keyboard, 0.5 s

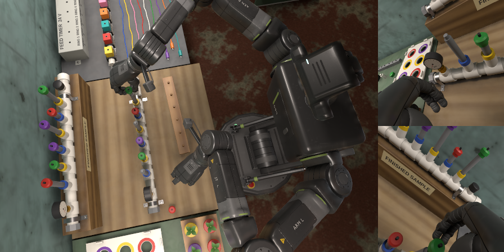R -206 798 360, 0 100 0, -98 0 -18, 18, tips 15 29 124, 23 62 125, 7 62 125, -10 41 57, -22 42 51. L -9 880 93, 0 100 0, 75 0 66, 40, tips 15 -19 124, 24 -74 125, 6 -75 126, -10 -40 66, -21 -39 59. Base. Camera 991, 0 96 28, 100 0 0

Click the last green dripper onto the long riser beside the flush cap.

R> d1 f3 s1 x15 ring 0 2 -1
